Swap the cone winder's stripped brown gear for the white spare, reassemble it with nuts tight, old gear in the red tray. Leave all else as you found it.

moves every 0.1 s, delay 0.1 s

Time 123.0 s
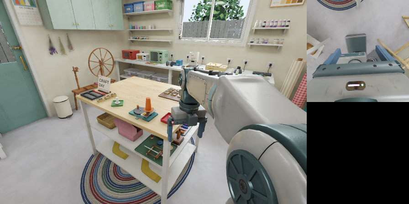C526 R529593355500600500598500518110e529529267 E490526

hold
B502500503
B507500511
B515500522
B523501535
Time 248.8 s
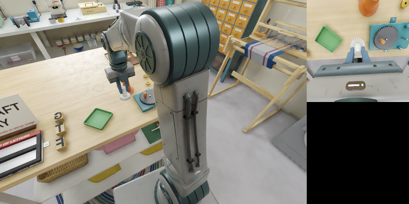C547 R467612372499600499586501550021e505525302 E477547

R547501527
R548501527500499499500
R548502527
R547502527
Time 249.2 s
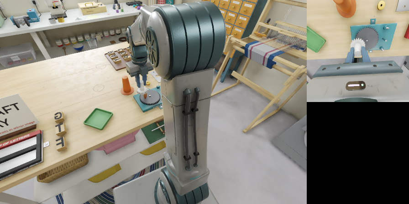C547 R486612382500600499586500552021e508525305 E477547

R547502527
R545503526500499500500
R538509522
R528515516
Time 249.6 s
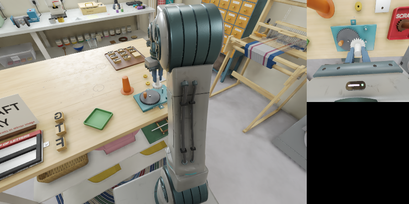C547 R505613393500600499585501552021e511527312 E477547

R515517509
R505515504501499500500
hold
R499504501
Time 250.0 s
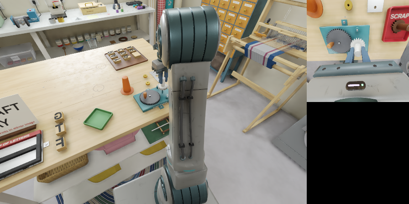C547 R511619395500600500585500553021e512529317 E477547

hold
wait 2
R500502501
R500504501
R500506501
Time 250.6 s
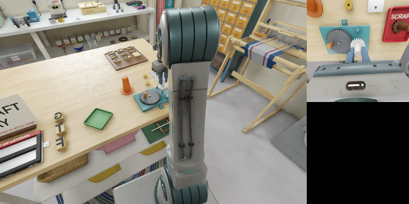C547 R511619395500600500585500553021e512529317 E477547

R499507502
R499507502
R499507501
R500508501
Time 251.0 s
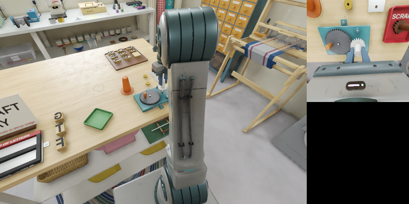C547 R511621396500600500585500553021e512529317 E477547

R500508501
R500508501
R499507501
R499507502
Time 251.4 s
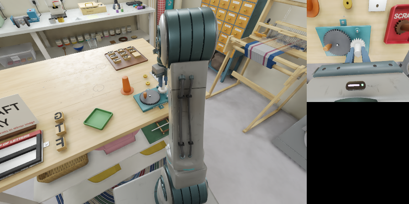C547 R511624395500600500585500553021e512530318 E477547

R499507502
R500507501
R500507501
R500508501
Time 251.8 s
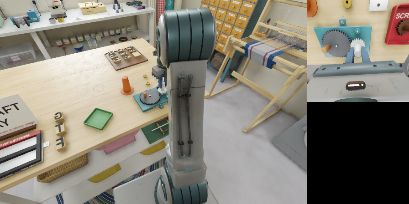C547 R511626395500600500585500553021e512530319 E477547

R499508501
R499507501
hold
R500503502
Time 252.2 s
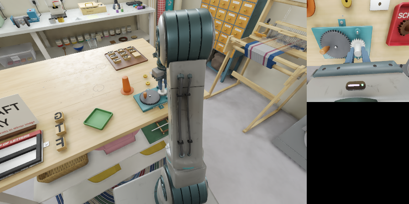C547 R511629395500600500585500553021e512531320 E477547

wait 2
R500502501499500499517
hold
R499502502500500500500
hold
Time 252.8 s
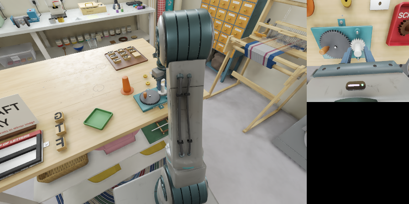C547 R511629395500600500585500553038e511531321 E477547

R500498501
R500490501
R500481501
R499473502500501500500
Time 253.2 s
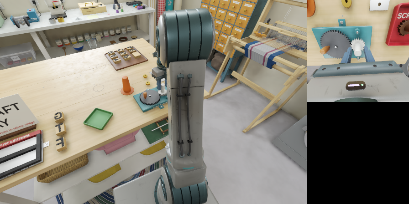C547 R511627395500600500585500553038e512531320 E477547

R498473512
R496481530500501500500e495504508
R494493546499501500530
R492501553499501500500
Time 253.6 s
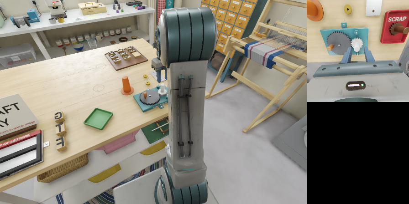C547 R510617401500600500585500552038e511531321 E477547

R493506553
R493510552501501500500
R493516550
R494521545500501500500
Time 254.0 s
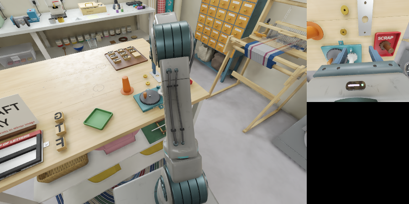C547 R507618421500600499586501551068e508543338 E477547

R495526539500501500500
R495530532
R497532523501501500500
R498531515501502500500
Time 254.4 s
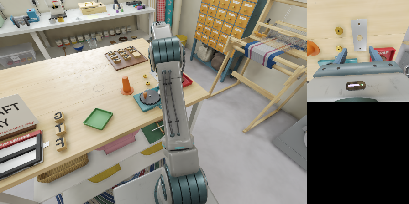C547 R505628437500600499586501550068e507558353 E477547

R499527509
R499521505
R500514503500501500500
R500507502
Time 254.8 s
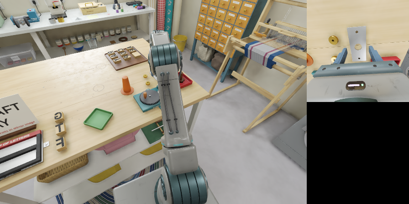C547 R505638440500600500587500549068e507564357 E477547

hold
hold
hold
R499504502
R499507502
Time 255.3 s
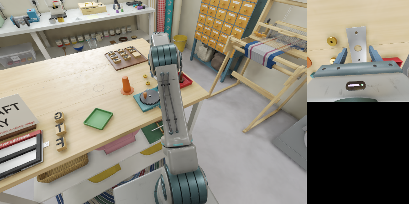C547 R505640440500600500588500548068e507564357 E477547

R499509502
R500508502
hold
hold
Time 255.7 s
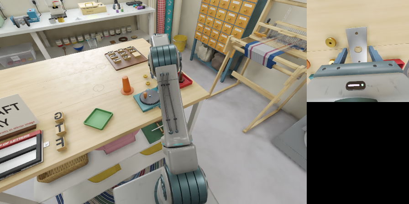C547 R505642440500600500588500548068e507565358 E477547

hold
R499501502500499500460
R499501502500499500460
R500501502500500500460
R500502502500500499490
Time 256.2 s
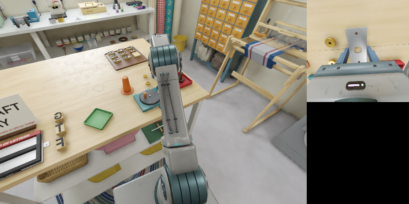C547 R505642440500600500587500549055e507565358 E477547

R500502502500500499490
R499502502500500500490
hold
hold
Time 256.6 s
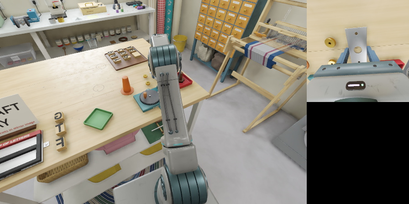C547 R505642441500600500587500548055e506565358 E477547

R500494502
R500485501
R500474498
R500469493
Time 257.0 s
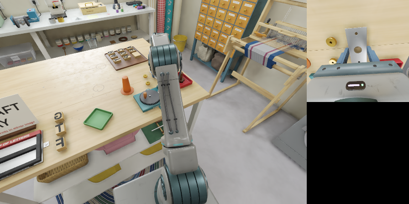C547 R505640440500600500588500548055e507564357 E477547

R501466486
R503467478
R504471470
R505476463
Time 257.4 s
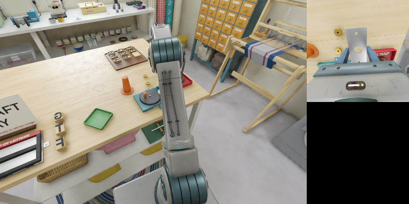C547 R506626434500600500587500548055e507555350 E477547

R506482456
R506487451
R506493448
R506497448
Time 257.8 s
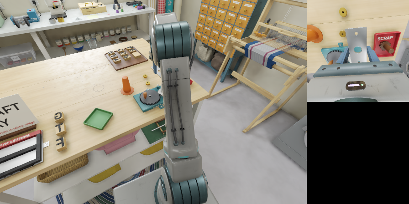C547 R508618417500600501587500548055e509539334 E477547

R506502454
R505506463
R502511479
R500512493499500500500
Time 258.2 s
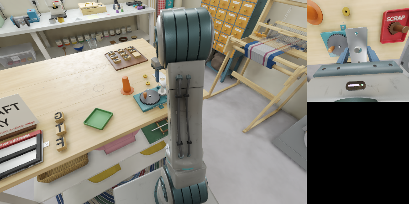C547 R511618398500600501587500548055e511530318 E477547

R500509501
R500504502
hold
hold
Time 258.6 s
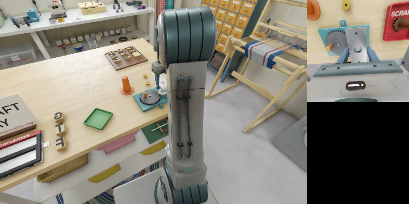C547 R511621395500600500587500548055e511530317 E477547

hold
R500502502
R500503502
R500505501
R499506501
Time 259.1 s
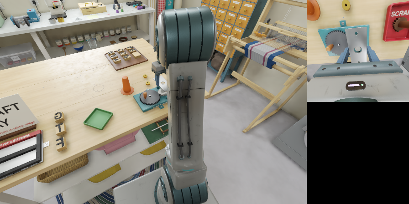C547 R511621396500600500587500548055e511530317 E477547

R499507501
R499507501
R500507501
R500507501
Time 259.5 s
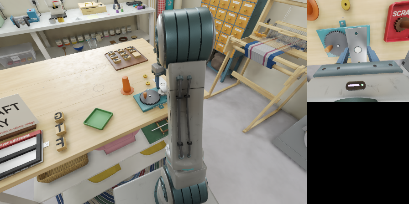C547 R511623395500600500587500548055e511530318 E477547

R500507501
R500507501
R500507501
R499507502
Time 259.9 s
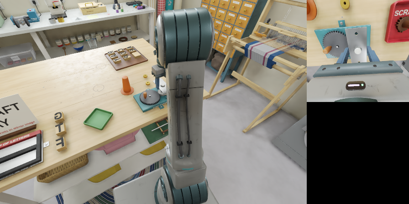C547 R511626395500600500587500548055e511530319 E477547

R499507502
R500507501
R500508501
R500507501
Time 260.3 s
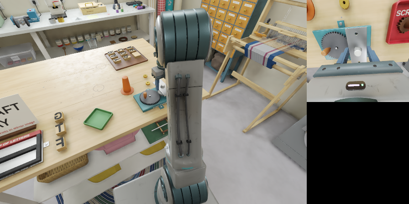C547 R511628396500600500587500548055e511531320 E477547

R499507501
R500507501
R500507501
R500507501
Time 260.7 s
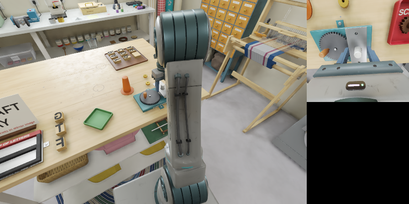C547 R511631395500600500587500548055e511531321 E477547

R499507501
R499507501
R500507502
R500505501
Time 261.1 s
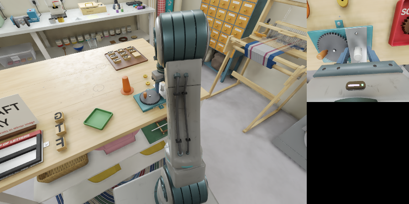C547 R511633395500600500587500548055e510532322 E477547

R500503501
hold
hold
R500503501500500500513
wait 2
